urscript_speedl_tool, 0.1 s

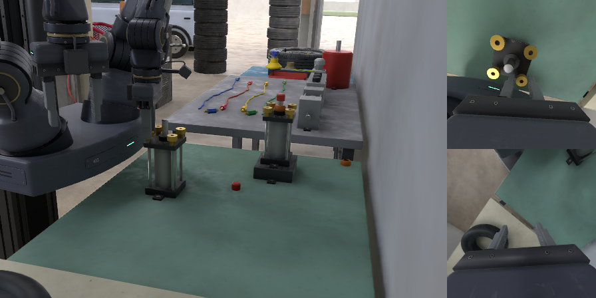R -243 198 723, 0 100 0, 84 0 54, 60. L -169 311 1014, 0 100 0, -6 0 -100, 29. Base. Camera 473, 1 33 95, 100 -3 0

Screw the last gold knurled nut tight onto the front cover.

speedl(in_tool([0.000, 0.000, 0.000, 0.00, 0.00, 0.00]), a=5) # right
rq_move(117) # right
speedl(in_tool([-0.007, -0.002, 0.000, 0.03, -0.07, -2.27]), a=5) # left
rq_move(187) # left
set_base([0.000, 0.000, 0.00])
